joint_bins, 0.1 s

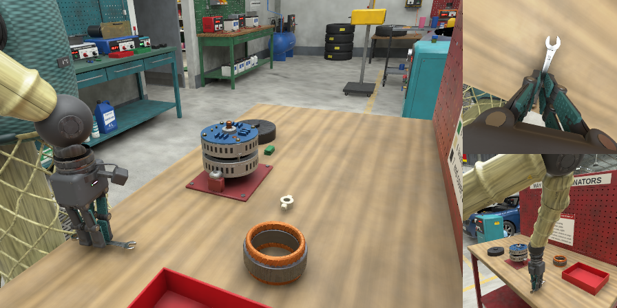R joints 154 58 -11 129 -91 -42 53, 480 -483 29, 0 -1 -100, -16 -99 1, 10. Torso joints 701. Camera 802 -954 424, -10 90 -42, 100 9 -4

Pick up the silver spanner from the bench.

126 124 137 130 132 125 143 1 129
